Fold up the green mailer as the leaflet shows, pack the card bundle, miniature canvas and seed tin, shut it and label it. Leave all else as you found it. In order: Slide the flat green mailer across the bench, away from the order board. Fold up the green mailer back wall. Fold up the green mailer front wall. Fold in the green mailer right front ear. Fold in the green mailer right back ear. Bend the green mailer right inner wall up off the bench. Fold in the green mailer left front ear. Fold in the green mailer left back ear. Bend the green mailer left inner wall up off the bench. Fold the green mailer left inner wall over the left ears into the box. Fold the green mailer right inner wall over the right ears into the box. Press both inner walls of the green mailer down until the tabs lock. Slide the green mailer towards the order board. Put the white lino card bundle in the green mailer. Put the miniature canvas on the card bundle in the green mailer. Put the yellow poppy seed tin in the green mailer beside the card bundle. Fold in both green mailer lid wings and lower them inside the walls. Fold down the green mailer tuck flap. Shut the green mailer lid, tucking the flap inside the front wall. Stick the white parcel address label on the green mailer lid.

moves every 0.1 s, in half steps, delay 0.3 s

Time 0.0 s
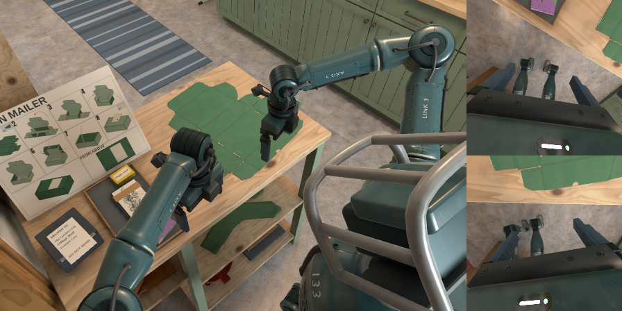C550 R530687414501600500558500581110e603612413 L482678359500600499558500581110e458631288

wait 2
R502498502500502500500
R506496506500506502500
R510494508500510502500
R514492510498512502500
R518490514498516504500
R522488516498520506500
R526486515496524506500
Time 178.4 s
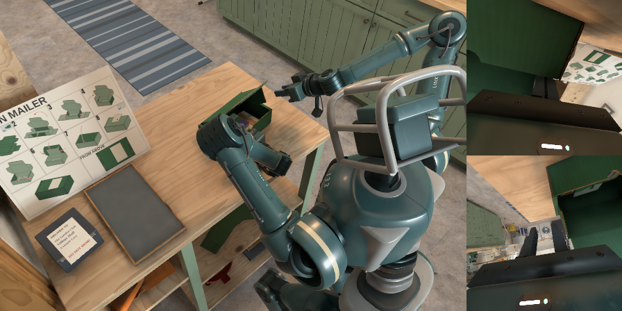C550 R540697484444563554428495431028e637629459 L491708448423505563437505422002e493647386

R516434484446542489500e479524532
R506438482450546491500e459514525
R488446482456552493500e438492505
R470454481462556495505
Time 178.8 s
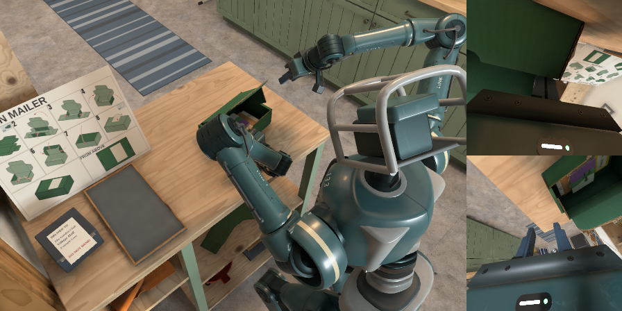C550 R544684482461583539413482453037e641633463 L491708448423505563437505422002e493647386

R458458481468560495500
R454462483470560495503
R442472481472562497500
R428486480474560497500
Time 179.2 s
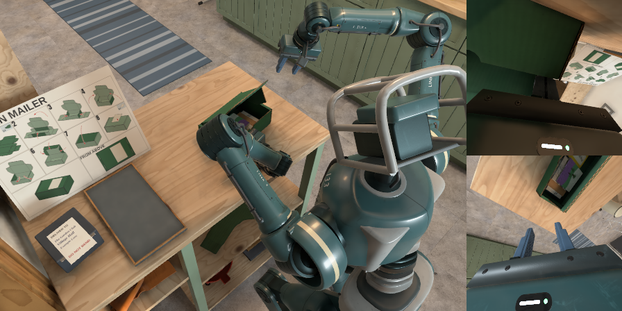C550 R540673479477595523403478496042e629632464 L491708448423505563437505422002e493647386

R407512478480554494500
R393534476486546494503
R383548477488542494500
R391546478490538496500
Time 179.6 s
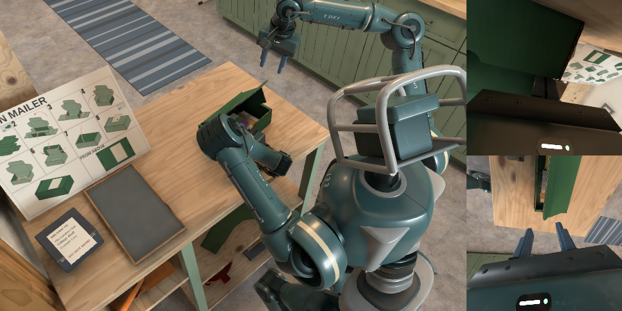C550 R527668474488599511410485541045e609629459 L491708448423505563437505422002e493647386

R430530486494524498500
R472510495
R498498502500502502500
hold
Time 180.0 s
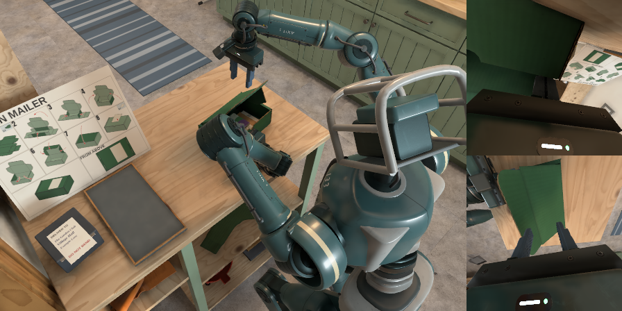C550 R505677469496600505426493566048e581637452 L491708448423505563437505422002e493647386

hold
hold
R508510490500498500500
R518522480500496500500
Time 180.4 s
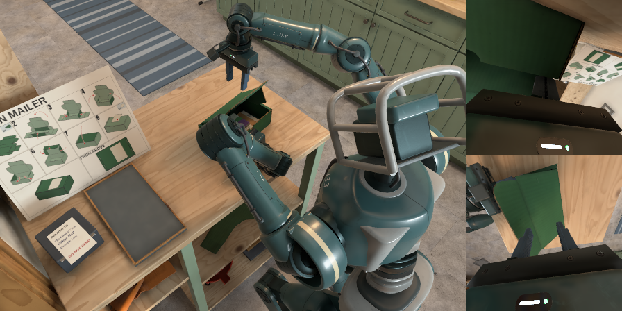C550 R503677469495600505427493568048e577640450 L491708448423505563437505422002e493647386

R525524473
R527522473
R525524475502500502500
R522532480502500504500e534480507 L498500500500498500500
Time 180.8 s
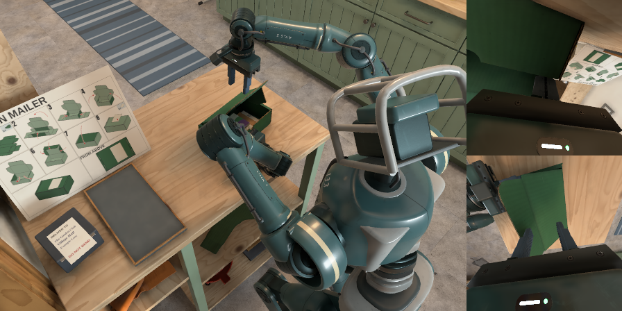C550 R506680466495600505426493567048e580638452 L491708448423505563437505422002e493647386

R516540486504500506500
R510544494506500508500
R500544500510500510500
R494540506512500512500
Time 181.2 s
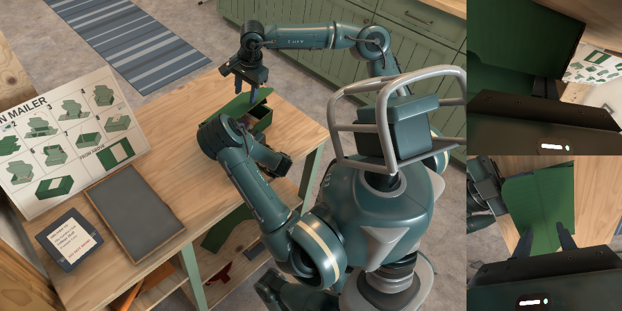C550 R510686462492599506426490567047e588634454 L491708448423504563437506423002e494647387

R486536512510500510500
R484532516508500508500
R492516508502500502500
R506498496498500496497
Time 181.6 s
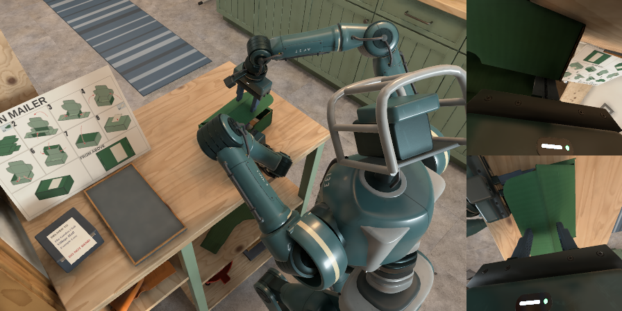C550 R510693462485598514427479566048e593632455 L491709448423504563437505423002e494647387

R512488490496500494500
R512486492496498494500
R508492494496500496500 L500500500
R504496498498500498500
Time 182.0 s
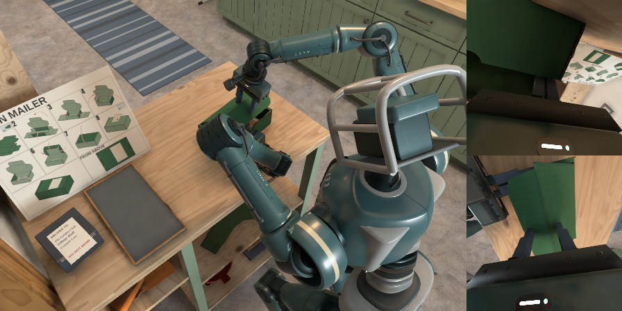C550 R510694462485598514427479566045e593632455 L490708448422505563437505422002e493647387

R502500498
hold
hold
hold
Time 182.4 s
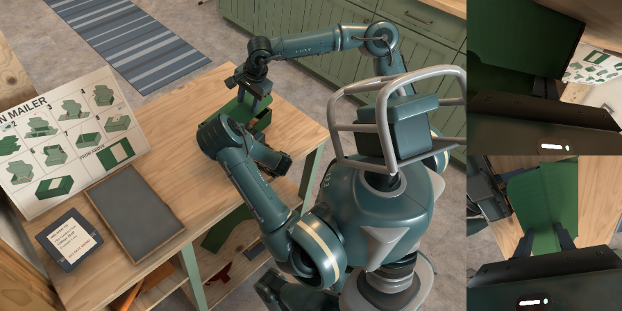C550 R511693461487598512427482566045e593631455 L491708448422505563437505422002e493647387

L500500500500500500513
hold
hold
hold
R500502500 L506500496498500502503
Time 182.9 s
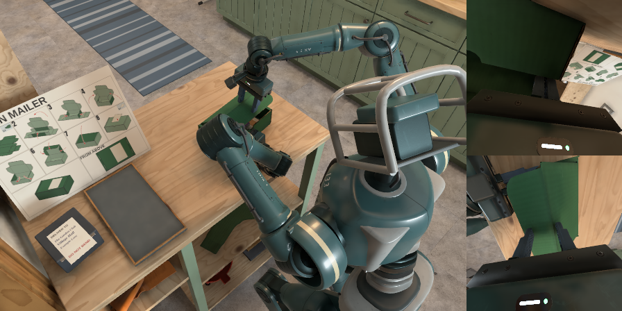C550 R511693461487598512427482566045e593631455 L491708448422505563437505422007e493647387

R502506498 L514500486496504504500
R504508498 L519496470488504496500
L519488452478504480500
L509482446467502467504
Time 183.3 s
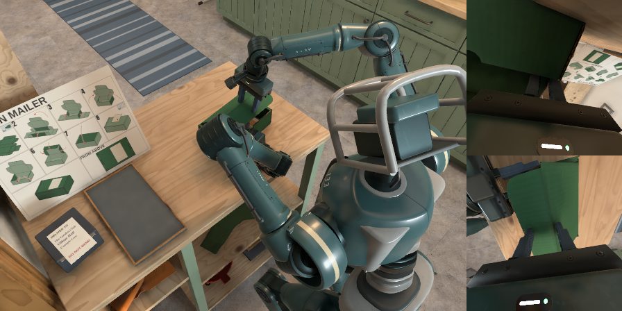C550 R511693461487598512427482566045e593631455 L491708447422505563437505422018e494647387

L489480454461502459500e447452371
L475480467457504453503e445468355
L467480477459506449500e445490359
L458484493463510445506e447518381
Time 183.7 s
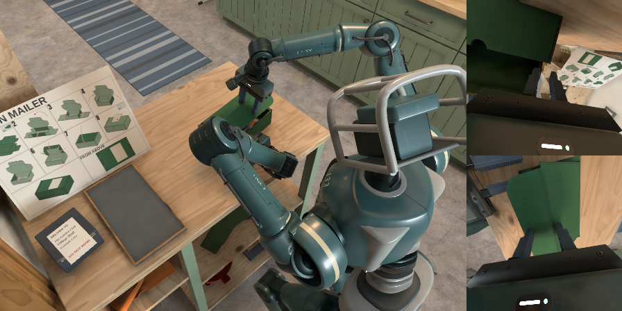C550 R512694461487598512427482566045e594631455 L494706439426523563436501423022e489641376

L444494513469514443500
L435498529475516441506
L429498538479516440500
L431502546481516442508
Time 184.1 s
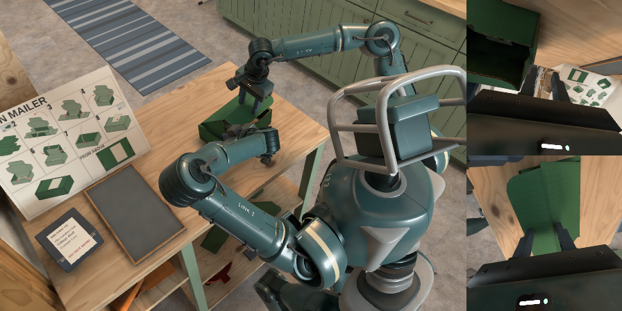C550 R512693460487598512427482566045e594631455 L487702434444564552433502426031e478638348

L435510555485514444500
L441518565487512446509
L451520567491508452500
L459522565495506460500
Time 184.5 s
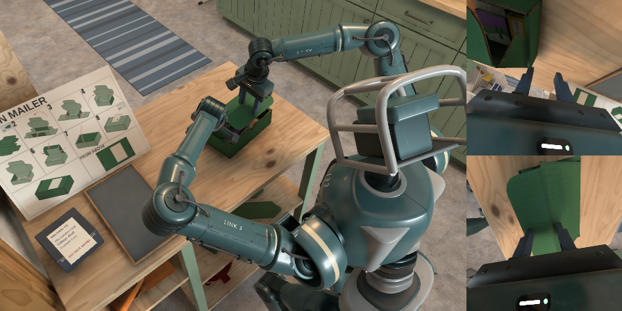C550 R512693461487598512427482566045e594631455 L473702441483588544430521431045e469649343

L473524567497504466500
L508538578497502474500
L542548587498500484500
L566552585500500494500
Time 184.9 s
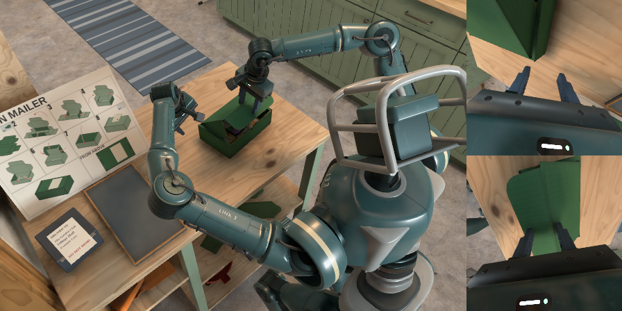C550 R512694461487598512427482566045e594631455 L463706454518591537437540434054e467661360

L572550572
L563536545
L544520517
L526506499
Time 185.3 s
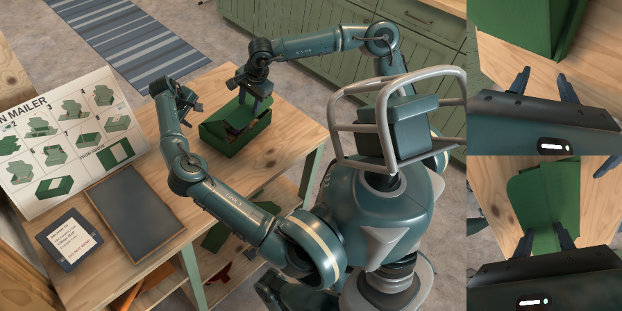C550 R512694461487598512427482566045e594631455 L469716471531588535442547434054e474670380

L514502494
L508500494
hold
L502500498
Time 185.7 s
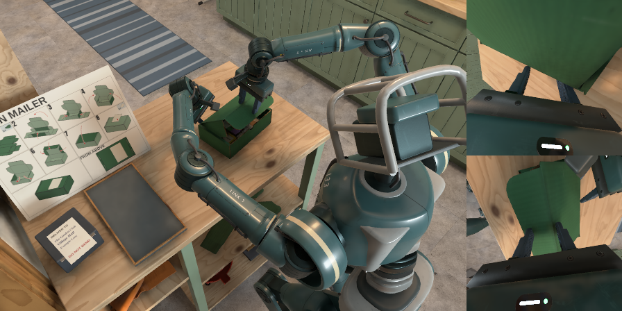C550 R512694461487598512427482566045e594632455 L480721476531588535442547434054e476672383

L502500498500500498503
hold
L500500500
hold
